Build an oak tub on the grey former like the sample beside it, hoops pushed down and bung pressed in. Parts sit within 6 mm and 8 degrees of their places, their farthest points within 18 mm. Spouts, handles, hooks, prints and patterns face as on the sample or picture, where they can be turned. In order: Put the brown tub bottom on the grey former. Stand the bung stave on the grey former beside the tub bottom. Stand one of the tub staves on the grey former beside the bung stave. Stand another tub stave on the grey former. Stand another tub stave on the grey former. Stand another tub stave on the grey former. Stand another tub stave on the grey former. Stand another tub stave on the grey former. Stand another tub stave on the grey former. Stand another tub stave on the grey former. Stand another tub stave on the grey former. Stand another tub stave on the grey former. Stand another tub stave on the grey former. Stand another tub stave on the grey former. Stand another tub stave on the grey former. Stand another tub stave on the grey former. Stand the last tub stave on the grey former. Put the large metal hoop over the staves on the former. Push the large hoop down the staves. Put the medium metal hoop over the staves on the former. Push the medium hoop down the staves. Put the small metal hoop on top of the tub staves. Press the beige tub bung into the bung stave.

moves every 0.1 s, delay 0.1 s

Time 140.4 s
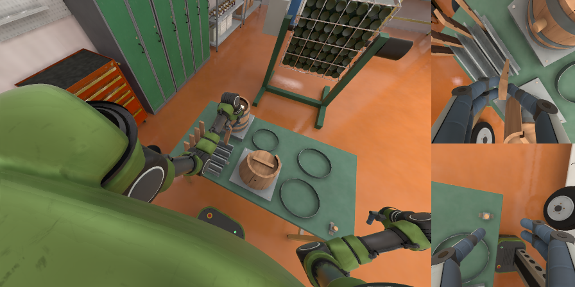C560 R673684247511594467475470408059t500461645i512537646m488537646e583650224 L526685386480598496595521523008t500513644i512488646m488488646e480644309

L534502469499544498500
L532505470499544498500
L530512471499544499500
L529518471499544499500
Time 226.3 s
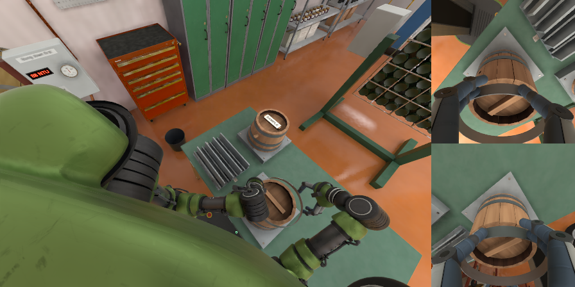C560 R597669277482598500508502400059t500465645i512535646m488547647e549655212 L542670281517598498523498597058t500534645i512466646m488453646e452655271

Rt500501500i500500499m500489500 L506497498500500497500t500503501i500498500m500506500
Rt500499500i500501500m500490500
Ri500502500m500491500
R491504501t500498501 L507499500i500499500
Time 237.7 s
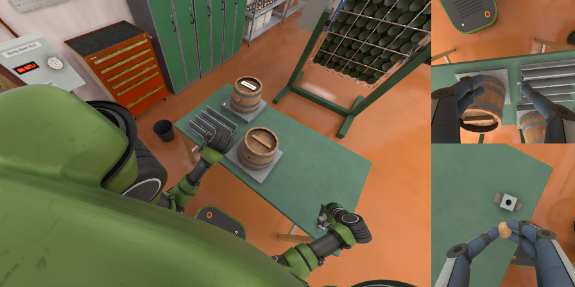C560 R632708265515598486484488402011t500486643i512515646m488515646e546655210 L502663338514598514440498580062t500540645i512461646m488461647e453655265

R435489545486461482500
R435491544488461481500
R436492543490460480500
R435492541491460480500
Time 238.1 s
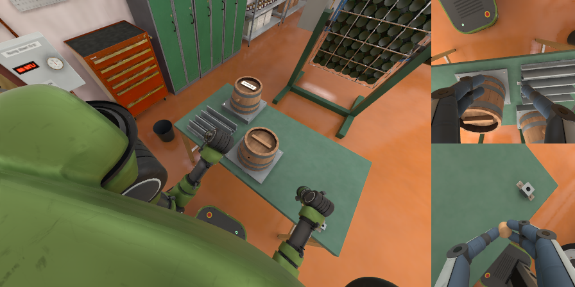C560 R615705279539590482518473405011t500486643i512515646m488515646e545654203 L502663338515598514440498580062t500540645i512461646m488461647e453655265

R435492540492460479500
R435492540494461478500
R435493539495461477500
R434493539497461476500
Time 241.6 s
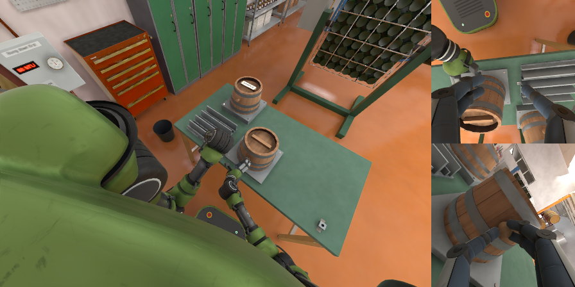C560 R545697336566509575543414473011t500486643i512514646m488515646e554656215 L502663338515598514440498580062t500540645i512461646m488461647e453655265

R507501508
R509502511
R510503513
R511503513t500527485i500477489m500476489
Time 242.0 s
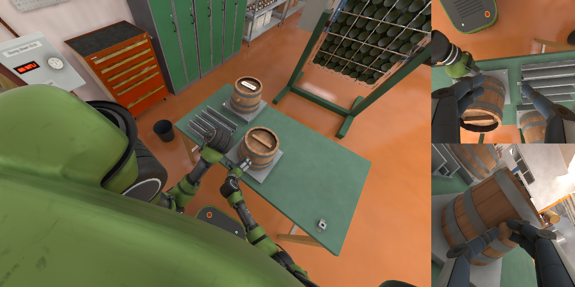C559 R546698338566509575543414473011t500486643i512514646m488515646e554656217 L502663339515598514440498580062t500540645i512461646m488461647e453655266

R511503514
R512503515
hold
hold
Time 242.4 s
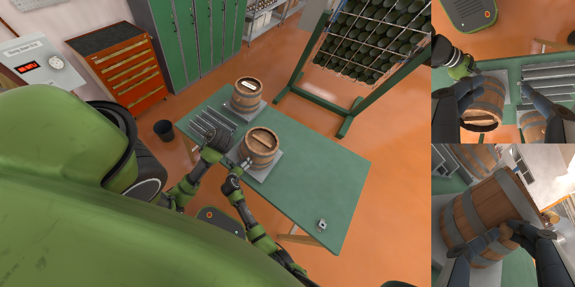C559 R548698340566509575542414472011t500488642i512515645m488516645e554656219 L502663339515598514440498580062t500540645i512461646m488461647e454655266

R507501508
R505500506
R505500505
hold
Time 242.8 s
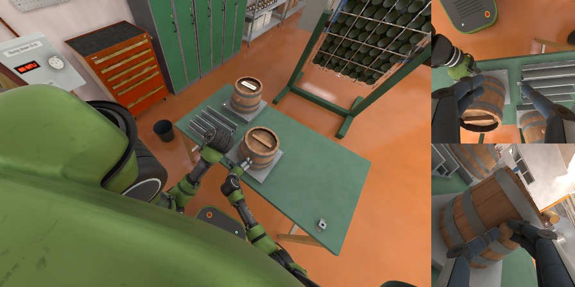C559 R548698339566509575542414472011t500488642i512515645m488516645e554656218 L502663339515598514440498580062t500540645i512461646m488461647e454655266

hold
L501500501
hold
hold
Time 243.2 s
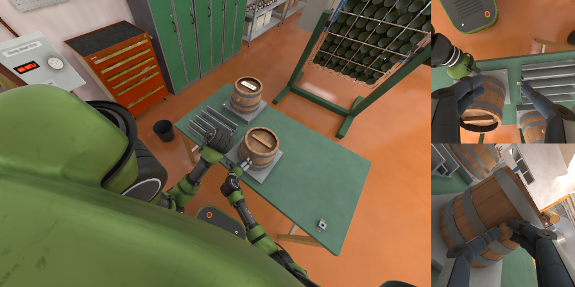C559 R547698339566509575542414472011t500488642i512515645m488516645e554656218 L502663339515598514440498580062t500540645i512461646m488461647e454655266

R502500502
R500499499
R499499497
R498499497
R498499497
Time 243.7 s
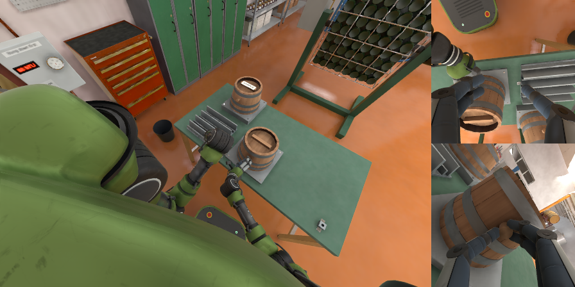C560 R547698338566509575543414473011t500487642i512515646m488516646e554656217 L502663338515598514440498580062t500540645i512461646m488461647e453655265

R498499497
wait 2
R499499498t500514494i500487495m500487495
R500499499t500500499i500499500m500499500
Rt500499500i500501500m500501500
R499499498t500498500i500503500m500503500
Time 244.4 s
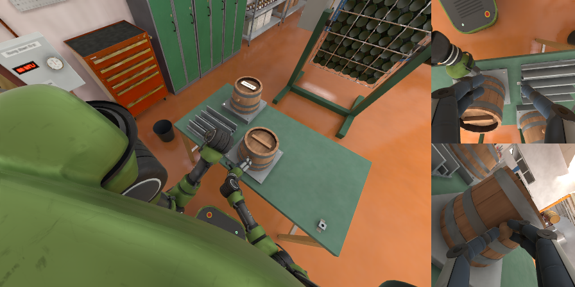C560 R546698337566509575543414473013t500486643i512515646m488516646e554656216 L502663338515598514440498580062t500540645i512461646m488461647e453655264

R494498492t500497500i500504500m500504500
R488497485t500491501i500509500m500509500
R479495475t500484502i500514500m500514500
R473493468t500487502i500511500m500511500
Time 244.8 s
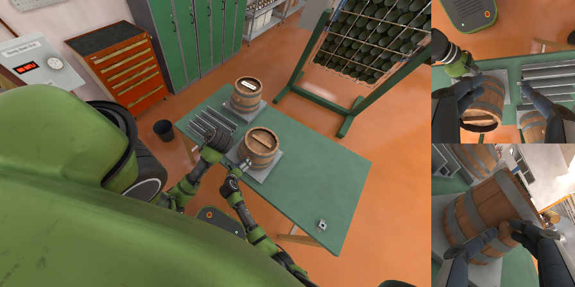C560 R544698335566509575543414473027t500479643i512522646m488523646e555656214 L502663338515598514440498580062t500540645i512461646m488461647e453655265

R473492468m500506500
R478494473t500497501
R487496483i500501500
Rt500499500
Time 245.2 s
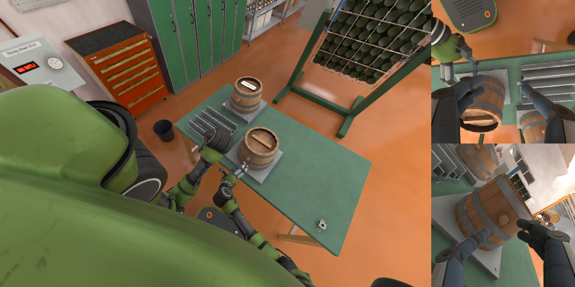C560 R536695326566509575543414473046t500468645i512531646m488532647e557655212 L502663338515598514440498580062t500540645i512461646m488461647e453655265

R498499497
hold
hold
hold
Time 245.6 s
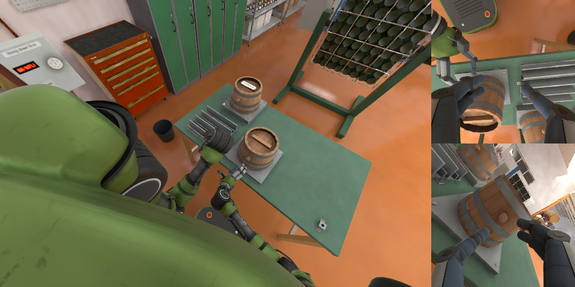C560 R535695324566509575543414473047t500468645i512531646m488532647e557655211 L502663338515598514440498580062t500540645i512461646m488461647e453655265

hold
hold
hold
hold
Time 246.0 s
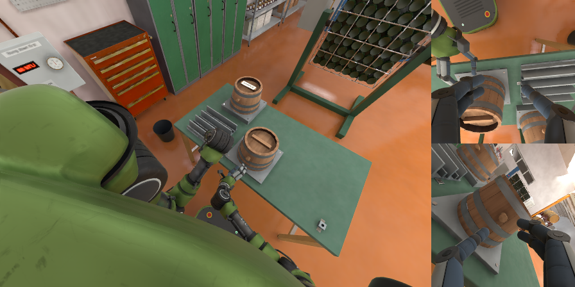C560 R535695324566509575543414473047t500468645i512531646m488532647e557655212 L502663338515598514440498580062t500540645i512461646m488461647e453655265

hold
hold
hold
hold
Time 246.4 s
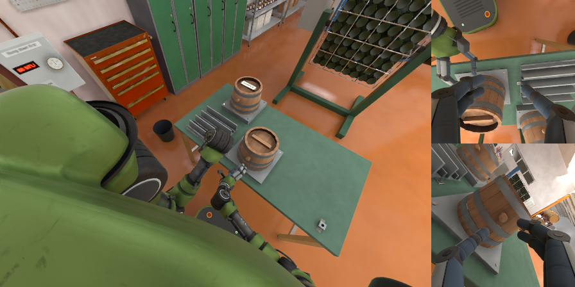C560 R535695324566509575543414473047t500468645i512531646m488532647e557655212 L502663338515598514440498580062t500540645i512461646m488461647e453655265

done
